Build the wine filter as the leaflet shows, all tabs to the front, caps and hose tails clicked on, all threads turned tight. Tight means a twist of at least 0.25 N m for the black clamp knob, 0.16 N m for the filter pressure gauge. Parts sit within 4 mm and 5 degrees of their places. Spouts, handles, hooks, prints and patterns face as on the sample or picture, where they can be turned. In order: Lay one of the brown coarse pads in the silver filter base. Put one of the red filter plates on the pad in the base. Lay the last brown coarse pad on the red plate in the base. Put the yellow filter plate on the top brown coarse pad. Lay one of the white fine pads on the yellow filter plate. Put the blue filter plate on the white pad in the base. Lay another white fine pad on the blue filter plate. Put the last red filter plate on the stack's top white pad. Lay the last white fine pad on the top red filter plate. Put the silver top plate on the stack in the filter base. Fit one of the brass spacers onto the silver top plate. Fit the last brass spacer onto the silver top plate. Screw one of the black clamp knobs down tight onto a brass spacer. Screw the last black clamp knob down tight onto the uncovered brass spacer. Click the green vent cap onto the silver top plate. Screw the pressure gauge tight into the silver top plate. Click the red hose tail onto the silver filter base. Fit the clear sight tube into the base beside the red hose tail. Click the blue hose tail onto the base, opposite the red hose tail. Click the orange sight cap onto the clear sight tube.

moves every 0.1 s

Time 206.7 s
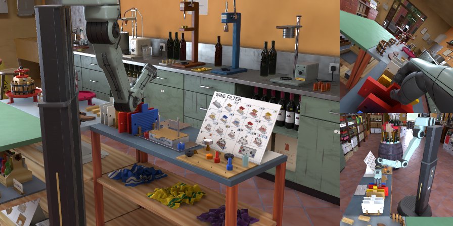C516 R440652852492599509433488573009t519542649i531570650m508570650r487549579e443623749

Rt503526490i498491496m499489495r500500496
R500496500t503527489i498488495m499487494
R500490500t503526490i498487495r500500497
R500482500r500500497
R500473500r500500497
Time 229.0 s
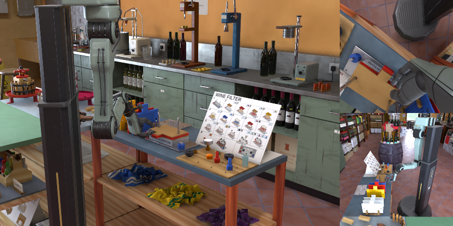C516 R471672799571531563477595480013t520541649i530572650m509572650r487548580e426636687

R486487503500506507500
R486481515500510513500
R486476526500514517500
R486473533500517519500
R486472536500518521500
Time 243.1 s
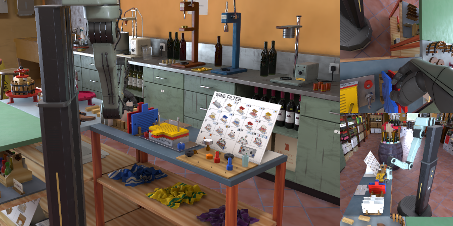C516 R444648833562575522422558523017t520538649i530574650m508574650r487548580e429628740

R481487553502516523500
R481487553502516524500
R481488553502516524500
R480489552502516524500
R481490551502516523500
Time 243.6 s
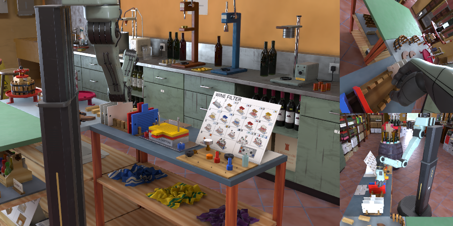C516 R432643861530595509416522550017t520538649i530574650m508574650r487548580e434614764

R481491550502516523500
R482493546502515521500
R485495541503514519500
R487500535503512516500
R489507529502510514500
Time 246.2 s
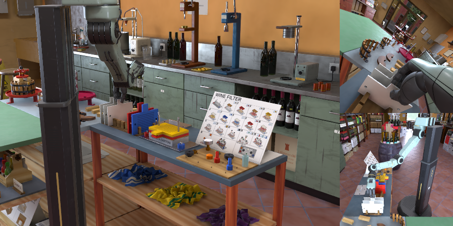C516 R421653888492599509433488573013t519540649i531572650m508572649r487548580e438599779

hold
hold
hold
Rt500503500i500499501m500499501
Rt500506500i500496501m500496501
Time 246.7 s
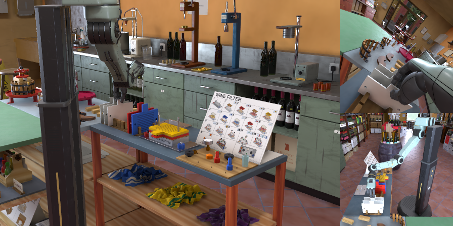C516 R421653888492599509433488573012t519541649i531572650m508572650r487548580e438599779

hold
Rt500505500i500493500m500494500
Rt500505500i500493500m500494500
Rt500500499i500494499m500494499
Rt500506498i499497498m500498498r500500499
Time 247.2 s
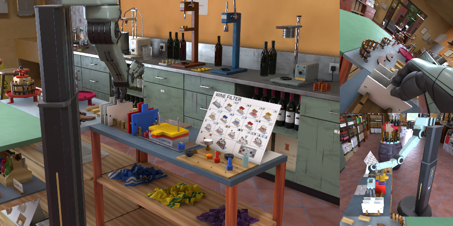C516 R421653888492599509433488573001t519545650i532565651m508565651r487548580e438599779

Rt501513495i498496497m500497497r500500497
Rt502519493i498494497m500496496r500500496
Rt502517494m500494497
R500497500t502515495i498492497r500500497
R500492500m499493497r500500497
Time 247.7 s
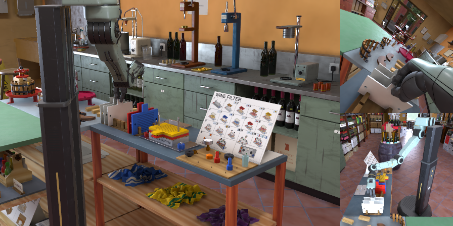C516 R421653888492599509433488573000t520548648i531566650m509566650r487549575e438599779

R500485500r500500497
R500476500r500501497
R501468499500500499500r500501497
R503463495499499496500
R505460490498497492500r500501497
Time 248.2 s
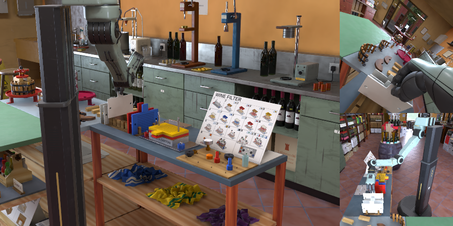C516 R422639887494599509433490573000t519548648i531566650m508566650r487550571e438598779

R509454484496495487500
R512450480495494483500
R514450478496492479500r500501498
R515455477497490476500
R514464477499489474500
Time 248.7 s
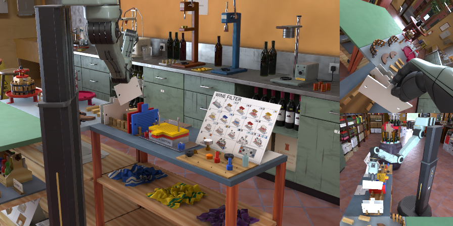C516 R430613876527596505425517564000t519548648i531566650m508566650r487551567e434594783

R514475478500488474500
R514487477500487474500
R516498475501486475500
R517510470501486475500
R519518465500486475500
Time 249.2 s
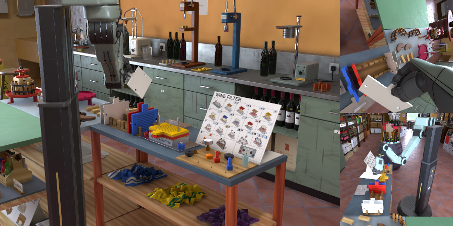C516 R440607863565574519428551546000t519548648i531566650m508566650r487551567e427602777

R521524459498486476500
R522528454496486477500
R523529451495486479500
R523528450494487481500
R523527450494488483500
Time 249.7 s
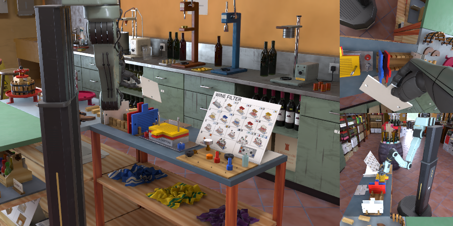C516 R452620839581546536444579525000t519548648i531566650m508566650r487551567e425623750

R523526450494489484500
R523525450493490484500
R523524451494490485500
R522523454495490486500
R521522457495490487500
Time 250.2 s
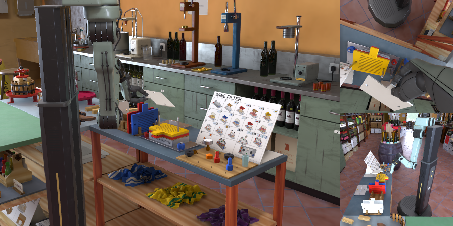C516 R464632813583528549465593506000t519548648i531566650m508566650r487551567e427635716

R520521460496491487500
R520522462497491487500
R520523464498491487500
R519523468500491487500
R516521473501492488500
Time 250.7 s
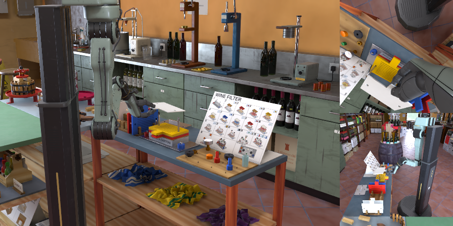C516 R474644793577511563488599497000t519548648i531565650m508566650r487551567e426635681

R511516481501495491500
R506510490500497495500
R503505496
hold
hold
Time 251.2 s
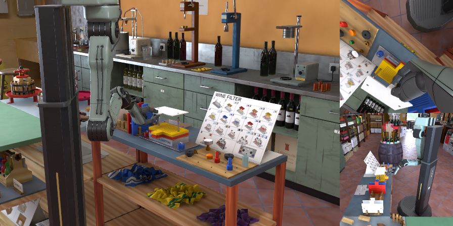C516 R478648787574504567497600497000t519548648i531565650m508566649r487551567e424632670

hold
hold
R500505501502500499500
R501509502503500499500
R501511502503499499500
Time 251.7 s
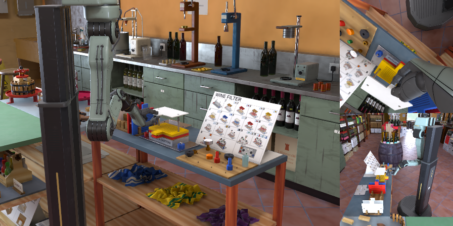C516 R478650788574502567498600499000t519548648i531565650m508566649r487551567e424632669

R500511501
R500509500501500500500
R500507500
R500506500
R500505499
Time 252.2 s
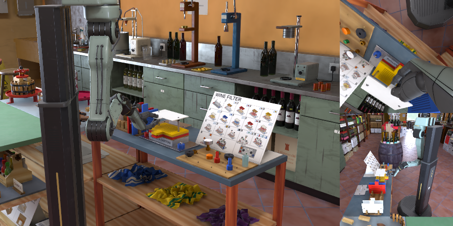C516 R478655788574500567499600501000t519548648i531565650m508566649r487551567e424631668

hold
R500500500
hold
hold
hold
R500503500498500502500
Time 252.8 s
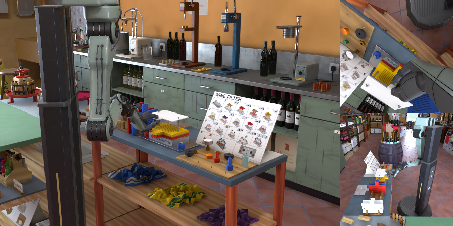C516 R478656788574500567498600501000t519548648i531565650m508566649r487551567e424631668

R500506501496500504500
R501507501495500505500
R501508501494500507500
R501509501493500507500
R501509501493500507500
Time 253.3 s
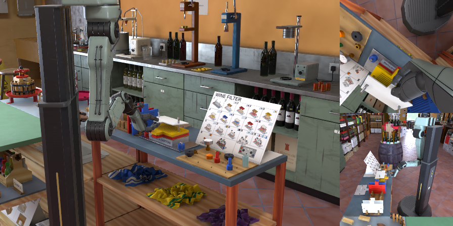C516 R478660789573513567489599493000t519548648i531565650m508566649r487551567e423633673

R501509501494500506500
R501506501495500505500
R500504500497500503500
hold
Ri499493498
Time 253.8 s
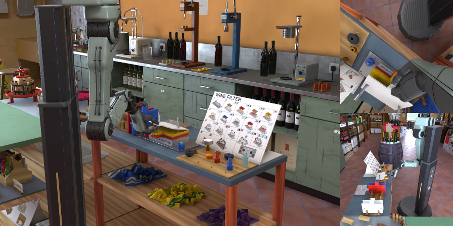C516 R478664789571525565481597484000t519548648i531565650m508566649r487551567e422634677

hold
Rt501511496i499495498m500495498
R500499500t500504499i499498499m500498499
Rt500499500i500501500m500501500
Ri500501500
Ri500501500m500501500
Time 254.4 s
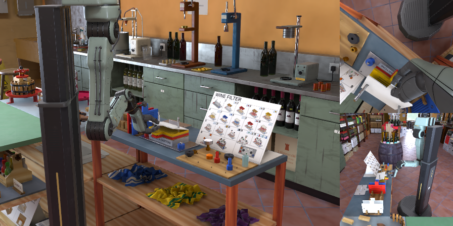C516 R478664789572525565481597484003t519546649i531567650m508567650r487551567e422634677

Rt500500499i500501500m500501500
Rt500497500i500503500m500503500
Rt500495500i500504500m500505500
Rt500496500m500504500
hold
hold
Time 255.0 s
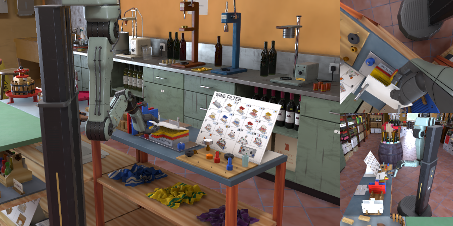C516 R478663789572525565481597484011t519541648i531571650m508570649r487551567e422634677

R500500500m500504501
R499499499t500501500
R496500496m500504501
R494502494
R493504493
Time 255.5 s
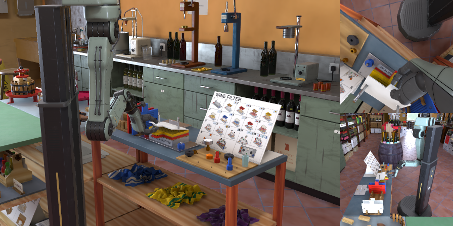C516 R476664787572525565480597484011t519542648i531572650m508572649r487551567e423633676

R492506492
R492507492
R492505494500500501500t500499500m500498500r500500501
R490498498500503505500r500498506
R489489505500507510500
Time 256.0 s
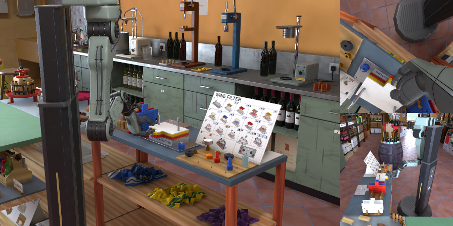C516 R471665784572529563475596485012t519541648i531571650m508572650r487550571e424632672

R491484515499511514500r500499506
R493483524499514518500r500499507
R494482530500515521500r500499506
R496482532500516523500
R496483532500517523500r500500502
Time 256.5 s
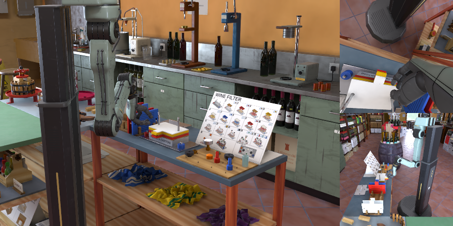C516 R468657797571556543440580497012t519541648i531571650m508572650r487548579e427636699

R497485533501518523500
R497486533501518523500
R498486532501517523500
R498486532501517523500
R498486531501517523500
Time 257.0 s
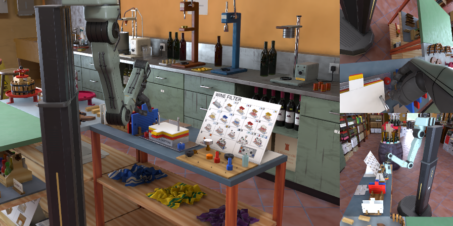C516 R465651814552582523415547523012t519541648i531571650m508572650r487548580e436632727

R499486530501516523500
R499486529501516523500
R499486529501517523500
R499486529501517523500
R499487528502516522500
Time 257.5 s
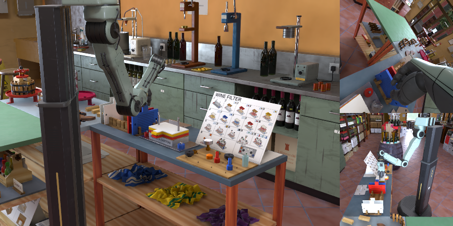C516 R463644830518598513415509552012t519541648i531571650m508572650r487548580e447625742

R499488526502515521500
R499490524502514519500
R499493521501513516500
R499500519501511514500
R499507516502509512500
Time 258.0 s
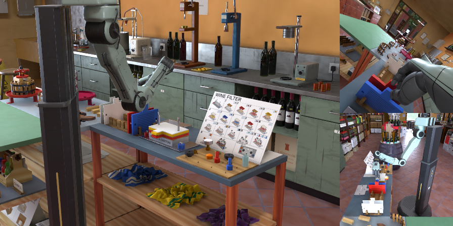C516 R462641842489598513431483571012t519541648i531571650m508572650r487548580e453621747

R499511509502505507500
R500513502
R500509499
hold
R500501500
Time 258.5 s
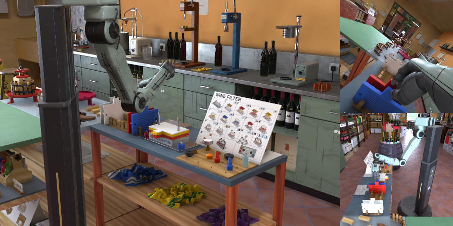C516 R461645843485598515434479572012t519541648i531571650m508572650r487548580e453622745

hold
hold
hold
R500504500t500497501i500503500m500502500
R500509501
R500512501t500497500m500502500
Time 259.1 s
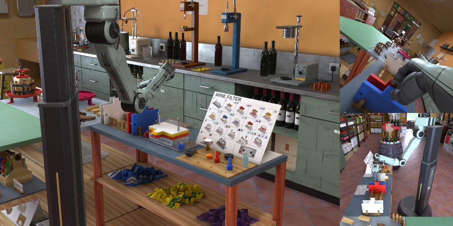C516 R461647844486598515434479572015t519539649i531574650m508573650r487548580e453622745

R500513500
R500512500
R500510500
R500506500
Rm500503501
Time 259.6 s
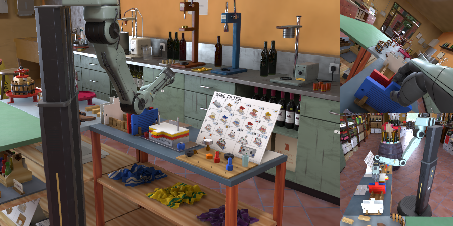C516 R462652843485598516434479572017t519538648i531574650m508572649r487548580e452623744

hold
Rm500504501
hold
R498500501m500505501
Rm501505502
Rm501506502
hold
Rm500506502
Rm500507502
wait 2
Rt500503500i500496499m500500501
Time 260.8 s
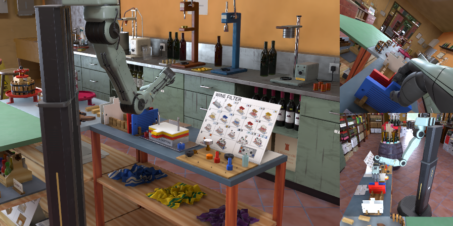C516 R462652843485598516434479572017t519538648i531574650m508572649r487548580e452623744

R499500501t500504500i500494500m500497501
Rt500504500m500497501
Rt500504500i500495500m500495500
Rt501503499i499497499m500498499
Rt502514496i498493497m500494497r500500497
Rt503524491i497489495m499490494r500500496
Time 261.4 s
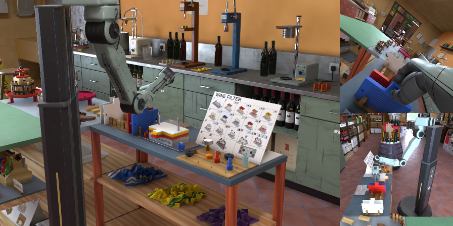C516 R461652844486598515434479572009t519541649i531568650m508569650r487548579e452623744

Rt503527489i498487495m499488494
R500497500t503527489i498486495m499488494r500500497
R500491500t503526490r500500497
R500483500r500500497
R500474500r500500497
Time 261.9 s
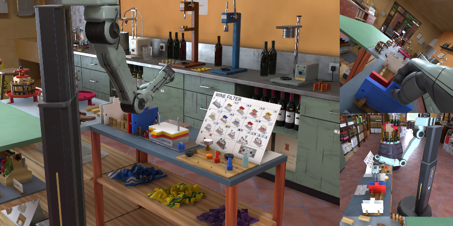C516 R461650844486598515434479572007t519543648i531568650m508568649r487549574e453623744

R501469500500500498500r500501497
R501468498500498495500
R501469496500496490500r500501497
R502472496500493485500
R503475496501491480500
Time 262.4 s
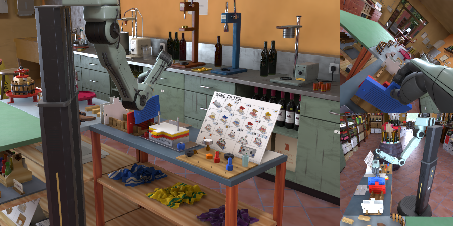C516 R463633842500599515427489568006t519543648i531567650m508568649r487550569e454620750

R505478497501490477500r500502499
R505481498501489476500
R506486498502489475500
R507490497502488475500
R506494494500488475500
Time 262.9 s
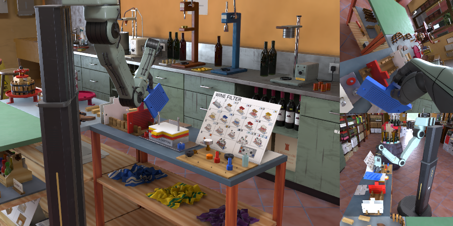C516 R468624841540589522418524552006t519542648i531567650m508568649r487552568e449618755

R506498490500489475500
R505502485500489475500
R504506479499488475500
R504509473498488475500
R504512468497488475500
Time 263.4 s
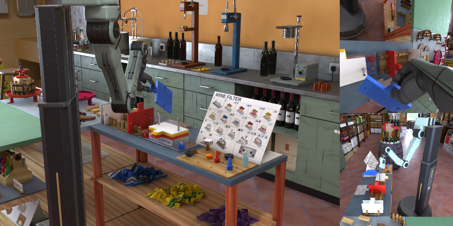C516 R472624832570563533428561533006t519542648i531567650m508568649r487552568e439625746

R503514463496488475500
R503516460496489476500
R502517460496490478500
R502517461497490479500
R502517463497491481500t504528489i498489496r499500499
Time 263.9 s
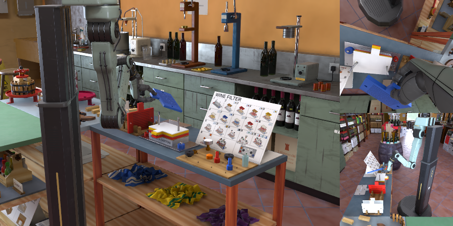C516 R474632812582533547456589514006t519542648i531566649m508568649r487552568e430635717

R503517464497491482500
R503518465498491481500
R503520467499492481500
R504521469500492482500
R505521474501492482500
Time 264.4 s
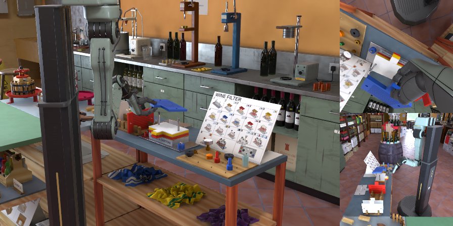C516 R476641794580507559487599506006t519542649i531566650m508567649r486552567e426635682

R505520479501493484500m499490496
R503516485501494487500
R502512490501496491500
R501506495501498495500
hold
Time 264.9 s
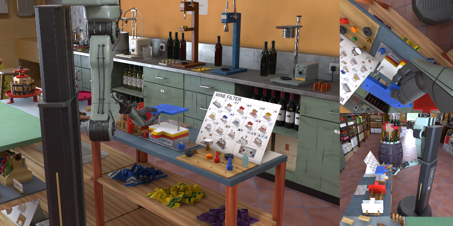C516 R477648787574490567508599506006t519542649i531566650m508568649r486552567e426630665

hold
hold
R500500500
R500500500
hold
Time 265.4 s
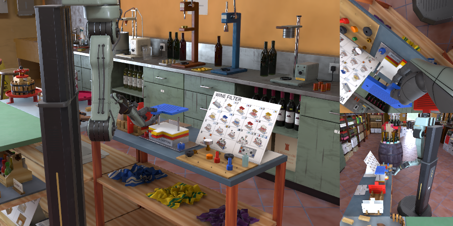C516 R477648787574490567508600506006t519542649i531566650m508567649r486552567e426630665

hold
R501504501501500501500
R501508501502500503500
R501510501502500503500
R501510500501500502500
